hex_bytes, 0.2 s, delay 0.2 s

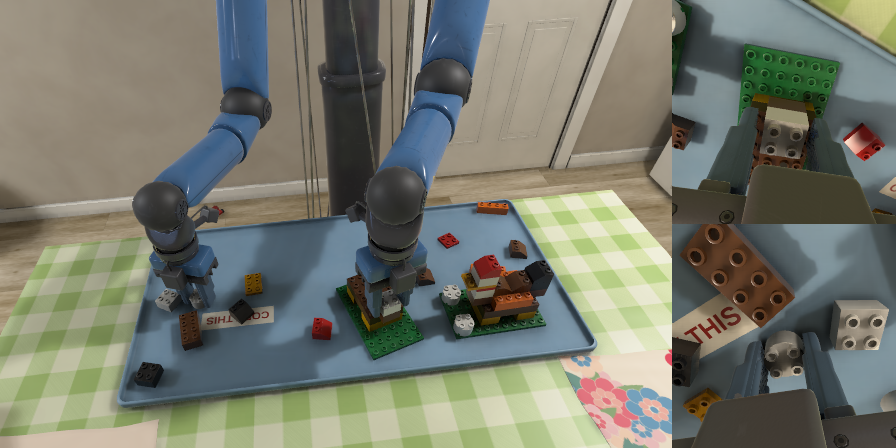R -278 650 492, 0 100 0, -97 0 23, 31. L 64 588 427, 0 100 -1, -92 0 -39, 42. Base. Camera 674, -3 69 72, 100 4 0

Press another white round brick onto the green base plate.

7FC7FD7E3800800800FF97FB8037EC8008008008C6800800800
